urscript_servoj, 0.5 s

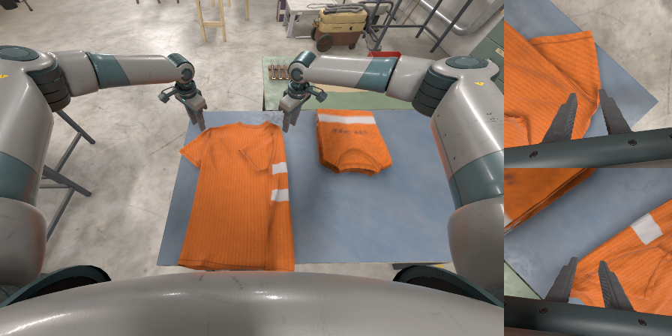R joints 85 27 -100 81 83 -75 11, 705 -155 925, 8 -1 -100, -71 70 -7, 40. L joints 89 30 -111 76 90 -67 6, 728 231 907, 8 2 -100, 65 76 7, 40. Torso joints 791. Base. Head 0 57. Camera 127 0 1502, 54 0 -84, 0 -100 0
servoj([1.4806, 0.4641, -1.7509, 1.4172, 1.4440, -1.3060, 0.1948]) # right
rq_move(176) # right
servoj([1.5494, 0.5215, -1.9305, 1.3202, 1.5673, -1.1653, 0.1077]) # left
rq_move(175) # left
set_torso([0.791])
set_base([0.000, 0.000, 0.0000])
set_head([0.0003, 0.9988])

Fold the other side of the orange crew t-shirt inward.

servoj([1.5005, 0.5822, -1.7208, 1.6308, 1.4780, -1.3743, 0.5288]) # right
rq_move(170) # right
servoj([1.5762, 0.6156, -1.9200, 1.4568, 1.5903, -1.2172, 0.4658]) # left
